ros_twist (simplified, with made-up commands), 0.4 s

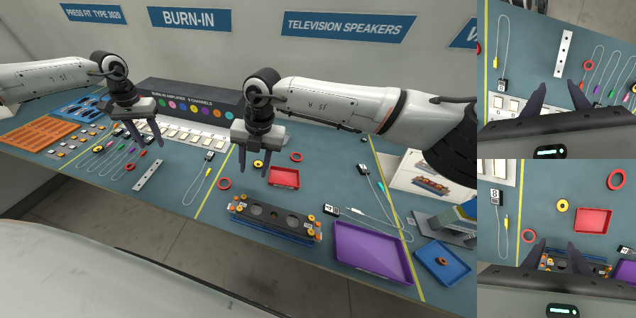R 458 76 102, 0 0 -100, 3 -100 0, 56. L 466 465 101, 0 0 -100, -39 92 0, 56. Base. Camera 145 24 497, 64 21 -74, 31 -95 0

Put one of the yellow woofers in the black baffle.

right_twist: {linear: {x: 0.000, y: 0.000, z: 0.000}, angular: {x: 0.00, y: 0.00, z: 0.00}}
right_gripper: {position: 0.056}
left_twist: {linear: {x: -0.080, y: 0.224, z: 0.003}, angular: {x: -0.01, y: -0.01, z: 0.72}}
left_gripper: {position: 0.056}
cmd_vel: {linear: {x: 0.000, y: 0.000}, angular: {z: 0.000}}
